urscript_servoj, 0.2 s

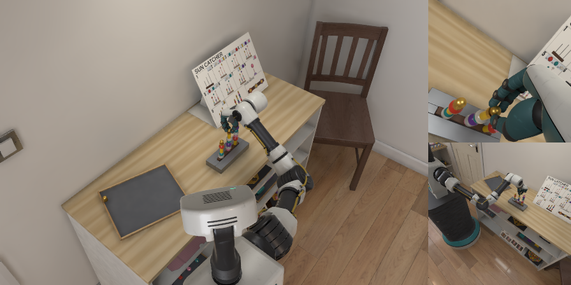R joints 37 62 89 61 -82 0, 520 -558 963, 1 0 -100, 100 -3 1, 7, tips 12 35 124, 24 56 125, 6 58 125, -10 42 56, -22 41 51. Torso joints 257. Base. Camera -227 303 2063, 48 -50 -72, -72 -70 0
servoj([0.6373, 1.0780, 1.5537, 1.0601, -1.4339, 0.0077])
rq_move(237)
set_thumb([0.012, 0.035, 0.124])
set_index([0.024, 0.056, 0.125])
set_middle([0.006, 0.058, 0.125])
set_ring([-0.010, 0.042, 0.056])
set_little([-0.022, 0.041, 0.051])
set_torso([0.257])
set_base([0.000, 0.000, 0.0000])

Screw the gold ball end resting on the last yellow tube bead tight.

servoj([0.6068, 1.0567, 1.6170, 0.9124, -1.4543, 0.2353])
rq_move(255)
set_thumb([0.021, 0.057, 0.116])
set_index([0.021, 0.045, 0.121])
set_middle([0.006, 0.048, 0.120])
set_ring([-0.010, 0.043, 0.056])
set_little([-0.021, 0.042, 0.051])
set_base([0.000, 0.000, -0.0002])
